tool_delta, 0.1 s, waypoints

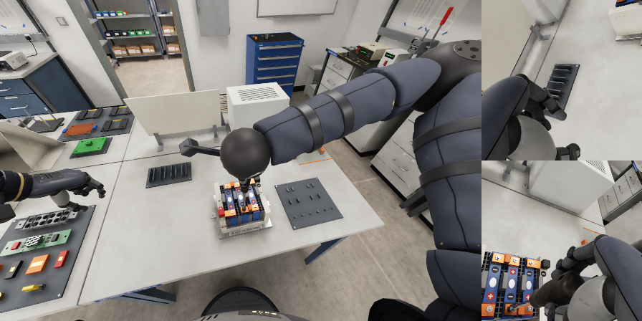R 13 370 278, -1 100 0, 21 0 98, 26, tips 15 25 124, 24 67 125, 6 66 125, -10 42 56, -22 42 51. L -418 431 238, 0 100 0, -53 0 -85, 19, tips 15 -23 125, 16 -70 125, 6 -43 74, -10 -40 66, -21 -39 59. Base. Camera 674, 0 74 67, 100 0 0

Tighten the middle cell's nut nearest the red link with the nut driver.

R499499500499499577486t503519495i499492498m500491497r500499501l501499501 L501500501500501501499t500500500i500500500m500499500r500500500l500500500 B500500500
